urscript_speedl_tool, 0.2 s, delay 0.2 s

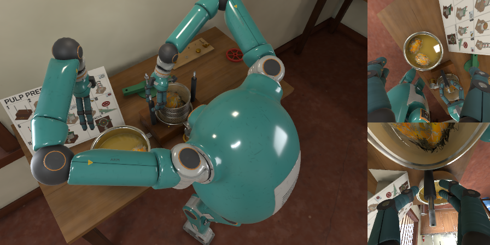R -114 888 694, -30 92 -26, 60 -3 -80, 40, tips 0 -29 146, 12 28 147, -12 28 147. L -298 727 554, -1 100 0, -11 0 99, 126, tips 0 88 137, 12 -87 139, -12 -87 139. Base. Camera 1104, 2 83 56, 100 -2 0

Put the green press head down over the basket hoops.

speedl(in_tool([0.003, -0.003, -0.094, 0.00, 0.00, 0.00]), a=5) # right
rq_move(173) # right
set_thumb([0.000, 0.000, 0.000]) # right
set_index([0.000, 0.000, 0.000]) # right
set_middle([0.000, 0.000, 0.000]) # right
speedl(in_tool([0.000, 0.000, 0.000, 0.00, 0.00, 0.00]), a=5) # left
rq_move(0) # left
set_thumb([0.000, 0.000, 0.000]) # left
set_index([0.000, 0.000, 0.000]) # left
set_middle([0.000, 0.000, 0.000]) # left
set_base([0.000, 0.000, 0.00])
